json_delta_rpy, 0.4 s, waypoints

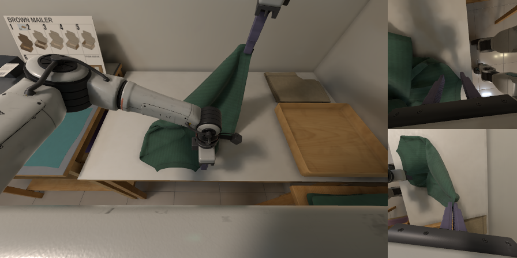R 602 -172 1135, 18 1 -98, 95 -27 17, 4. L 355 -38 818, 0 0 -100, -100 0 0, 49. Base. Head 0 56. Camera 141 0 1361, 56 0 -83, 0 -100 0

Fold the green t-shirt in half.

{"right": {"position": {"x": -0.6, "y": 0.2, "z": 0.0}, "rotation": {"roll": 0.0, "pitch": 0.4, "yaw": -0.2}, "grip": 0.00}, "left": {"position": {"x": 0.0, "y": 0.0, "z": -10.0}, "rotation": {"roll": 0.0, "pitch": -0.1, "yaw": 0.9}}, "base": {"forward": -0.6, "left": 0.0, "turn_left": 0.0}, "head": {"pan": 0.1, "tilt": -0.1}}
